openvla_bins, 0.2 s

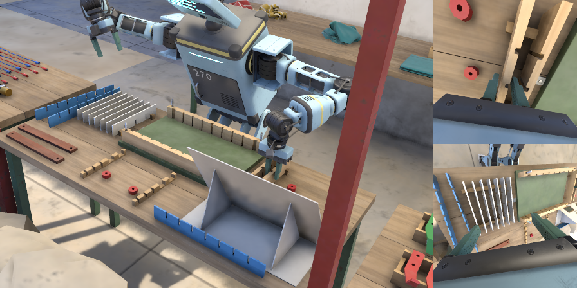R -443 -387 1953, 30 92 25, 81 -11 -58, 110. L 199 107 1670, -5 86 51, -81 -34 47, 27. Base. Camera 960, 5 -86 -51

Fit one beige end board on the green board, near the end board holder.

128 128 128 128 128 128 255 128 128 128 128 128 128 0 128 128 128
